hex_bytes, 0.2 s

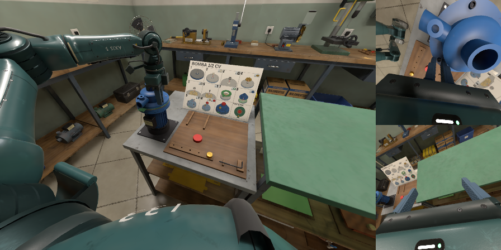R 535 12 -84, 26 50 82, 92 14 -38, 110. L -117 283 464, 1 100 0, 10 0 100, 12. Base. Head 20 42. Camera 496, 0 68 74, 100 0 0

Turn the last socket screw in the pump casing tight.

8008008008008008000008017E1801809802C92FFF800800800800800
